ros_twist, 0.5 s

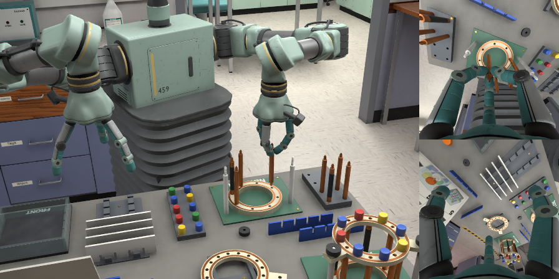R 443 -363 272, 0 0 -100, 0 100 0, 142, tips 0 -82 147, 71 41 147, -71 41 147. L 483 56 172, 0 0 -100, 49 -87 0, 6, tips 0 11 145, 9 -5 145, -10 -5 145. Base. Camera 1258 -588 730, -76 46 -47, 53 85 -3

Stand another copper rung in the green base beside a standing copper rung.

right_twist: {linear: {x: 0.000, y: -0.001, z: 0.000}, angular: {x: 0.00, y: 0.00, z: 0.00}}
right_gripper: {position: 0.142}
right_thumb: {thumb_x: 0.000, thumb_y: 0.000, thumb_z: 0.000}
right_index: {index_x: 0.000, index_y: 0.000, index_z: 0.000}
right_middle: {middle_x: 0.000, middle_y: 0.000, middle_z: 0.000}
left_twist: {linear: {x: 0.007, y: -0.092, z: -0.050}, angular: {x: 0.00, y: 0.01, z: -0.02}}
left_gripper: {position: 0.010}
left_thumb: {thumb_x: 0.000, thumb_y: 0.000, thumb_z: 0.000}
left_index: {index_x: 0.000, index_y: 0.000, index_z: 0.000}
left_middle: {middle_x: 0.000, middle_y: 0.000, middle_z: 0.000}
cmd_vel: {linear: {x: 0.000, y: 0.000}, angular: {z: 0.000}}
